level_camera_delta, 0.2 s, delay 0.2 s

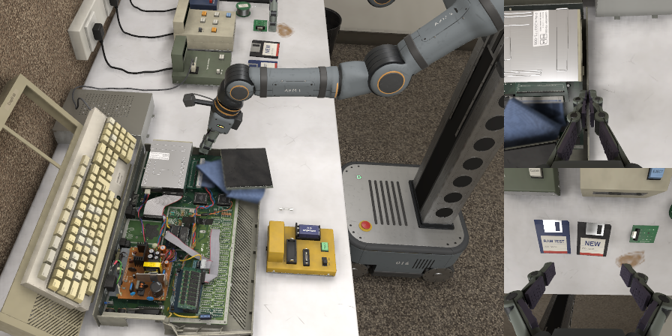R 93 808 1306, 0 100 0, 5 0 100, 106. L -88 882 832, -37 93 2, 5 0 100, 3. Camera 926, 3 76 65, 100 -4 0

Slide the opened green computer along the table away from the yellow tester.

R501500501500500500500 L502490504500499501497
